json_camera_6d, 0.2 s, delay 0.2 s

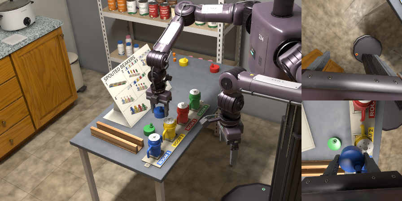R 44 55 1688, 8 81 58, 85 25 -46, 59. L 271 171 1253, 8 81 58, -12 -57 81, 110. Base. Camera 1183, -8 -81 -58
{"right": {"position": [0.044, 0.055, 1.688], "rotation": [0.515, -0.533, 0.671, 0.853, 0.245, -0.460], "gripper": 0.059}, "left": {"position": [0.271, 0.171, 1.253], "rotation": [-0.989, 0.138, -0.055, -0.124, -0.567, 0.815], "gripper": 0.110}, "base": [0.000, 0.000, 0.000]}

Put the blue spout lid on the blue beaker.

{"right": {"position": [0.017, 0.097, 1.602], "rotation": [0.043, -0.583, 0.811, 0.996, -0.036, -0.078], "gripper": 0.051}, "left": {"position": [0.271, 0.171, 1.253], "rotation": [-0.989, 0.138, -0.055, -0.124, -0.566, 0.815], "gripper": 0.110}, "base": [0.000, 0.000, 0.000]}
